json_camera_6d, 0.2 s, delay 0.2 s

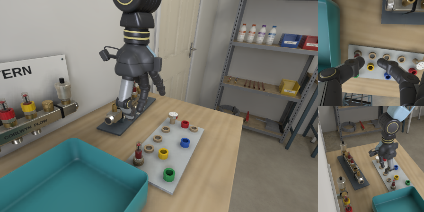R -65 9 477, -7 88 47, 38 -41 83, 27, tips 0 -26 176, 30 122 159, 0 24 178, -30 125 157. Camera 378, 7 -89 -45
{"arm": {"position": [-0.065, 0.009, 0.477], "rotation": [-0.922, -0.238, 0.305, 0.380, -0.407, 0.831], "gripper": 0.027, "thumb": [0.000, -0.026, 0.176], "index": [0.030, 0.122, 0.159], "middle": [0.000, 0.024, 0.178], "ring": [-0.030, 0.125, 0.157]}}

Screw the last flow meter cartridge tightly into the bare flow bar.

{"arm": {"position": [-0.053, 0.065, 0.442], "rotation": [-0.984, 0.009, -0.176, -0.160, -0.460, 0.873], "gripper": 0.027, "thumb": [0.000, -0.026, 0.176], "index": [0.030, 0.125, 0.157], "middle": [0.000, 0.024, 0.179], "ring": [-0.030, 0.125, 0.157]}}
